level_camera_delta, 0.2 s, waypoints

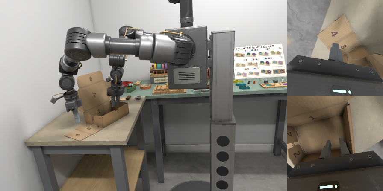R -216 408 1188, -21 97 15, 57 -1 82, 27. L -382 402 971, 5 100 3, -12 -2 99, 0. Base. Camera 1365, -3 30 95, 100 10 0

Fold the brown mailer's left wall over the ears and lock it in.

R494546493495500494500 L473517468499546503500 B500500500
